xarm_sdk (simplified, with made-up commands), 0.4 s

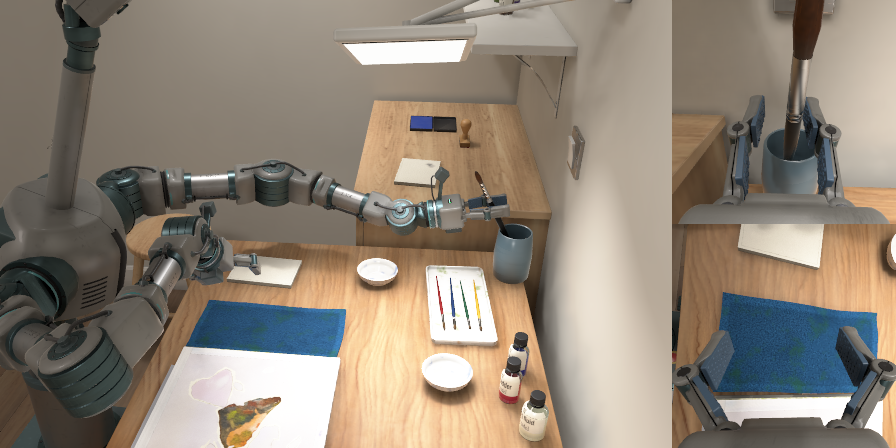R 408 22 129, 11 64 -76, 97 11 24, 96. L 941 297 173, 98 6 17, 6 -100 -1, 38. Base. Camera 780 -1048 867, -13 86 -49, 99 15 -1
right.set_servo_cartesian([407.6, 21.8, 128.5, 162.8, -37.2, 107.0])
right.set_gripper_position(850)
left.set_servo_cartesian([940.5, 296.9, 173.1, -4.3, -80.0, -172.4])
left.set_gripper_position(333)
base.move(0.0, 0.0, 0.0)

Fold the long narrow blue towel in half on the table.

right.set_servo_cartesian([365.2, -17.7, 109.7, 175.7, -19.0, 95.3])
left.set_servo_cartesian([940.1, 296.8, 173.7, -4.7, -79.9, -172.1])
base.move(0.0, 0.2, 0.0)
